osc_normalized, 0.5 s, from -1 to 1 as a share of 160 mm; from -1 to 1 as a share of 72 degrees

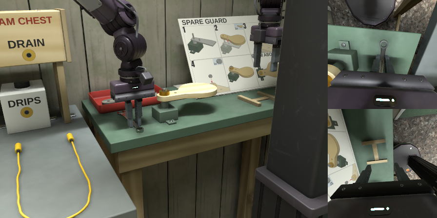R 341 -283 129, 0 0 -100, -100 -3 0, 64. L 347 158 12, -1 0 -100, -3 100 0, 12. Base. Camera -378 377 330, 86 -37 -35, -40 -92 -2

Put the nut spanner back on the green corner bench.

[0.000, 0.000, 0.000, 0.000, 0.000, 0.000, -0.16, -0.004, -0.001, -0.005, 0.000, 0.000, 0.000, 0.53, 0.000, 0.000, 0.000]
